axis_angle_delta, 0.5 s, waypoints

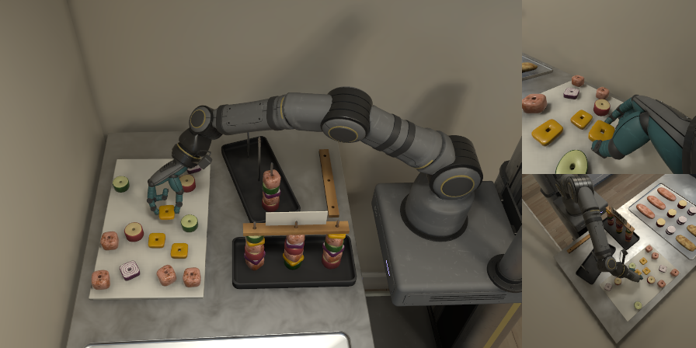R 660 -17 51, -3 50 -87, 100 6 0, 19, tips 13 16 104, 13 59 105, 5 37 58. Base. Camera 486 774 1055, -3 -66 -75, -100 3 1

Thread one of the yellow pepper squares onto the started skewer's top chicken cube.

position: -10.8 -1.9 8.4; rotation: -0.01 0.01 1.00 9.9; gripper: 0.4; thumb: 0.1 1.0 -0.2; index: 0.1 -1.0 -0.2; middle: 0.0 0.0 -0.4
base: 0.0 0.0 0.0
